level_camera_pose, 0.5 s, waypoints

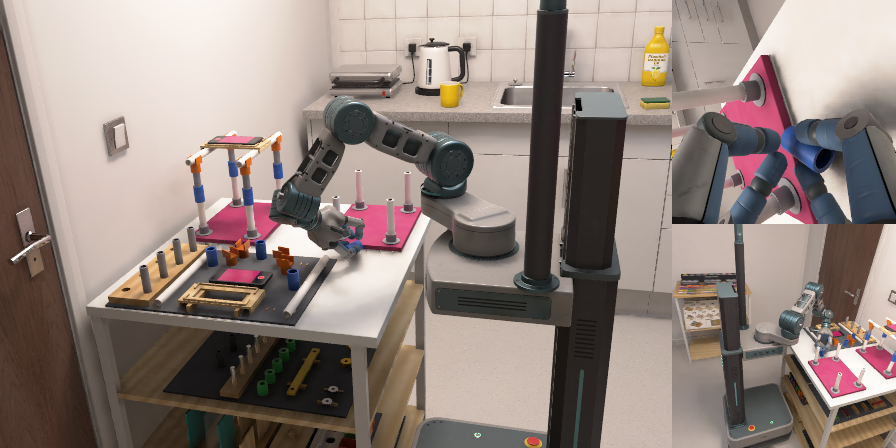R 4 728 1672, 60 59 54, -78 57 24, 26, tips 0 -17 152, 27 0 157, 0 27 157, -9 0 149. Base. Camera 1578, -2 38 93, 100 6 0
R501682668560559554422557524026t500500500i500500500m500500500r500500500 B500500500

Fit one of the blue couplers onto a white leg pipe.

R501679668560559554422557524013t500498501i483500493m500485494r497500502
